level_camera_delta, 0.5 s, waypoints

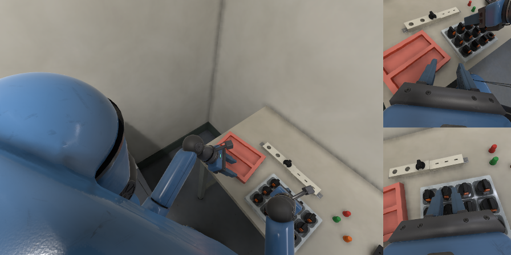R 389 743 216, 57 71 41, 58 0 -81, 23. L 168 705 313, 73 68 -8, -11 0 -99, 49. Base. Camera 1603, 0 80 59, 100 0 0

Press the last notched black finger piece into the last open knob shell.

R562501651500500501533 L500500500 B500500500
